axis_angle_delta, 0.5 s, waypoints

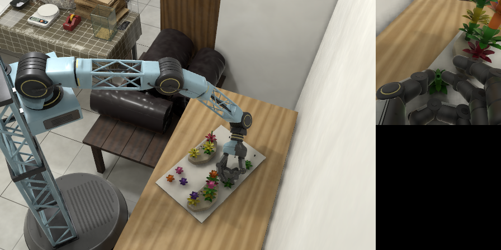R 692 -481 897, -56 -66 -51, -76 65 0, 9, tips 0 -17 176, 30 32 178, 0 15 178, -30 -25 119. Base. Camera 29 -1176 2470, 32 53 -79, 88 -47 4

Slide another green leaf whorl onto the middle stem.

position: -0.1 0.0 0.7; rotation: 0.20 -0.55 0.81 0.2; gripper: 0.0; thumb: 0.0 0.4 -0.2; index: 0.0 0.0 0.0; middle: 0.0 -0.6 -0.2; ring: 0.0 0.0 0.0
base: 0.0 0.0 0.0
